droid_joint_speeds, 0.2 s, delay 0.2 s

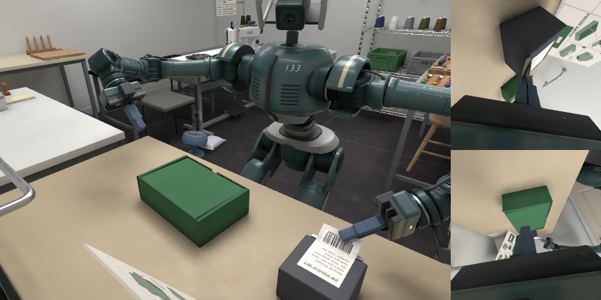R joints 88 51 -72 84 -58 82 -54, 514 -183 184, 1 67 -74, -100 2 1, 0. L joints 66 94 -81 101 -22 39 -149, 466 389 95, 62 -66 -42, 56 0 83, 0. Torso joints 263. Base. Camera 929 487 501, -67 -58 -47, -65 76 -1

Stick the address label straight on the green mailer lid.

[0.00, 0.00, 0.00, 0.00, 0.00, 0.00, 0.00, 1.00, 0.08, -0.03, 0.21, -0.03, -0.25, 0.12, 0.38, 1.00, 0.001, 0.000, 0.000, 0.00]
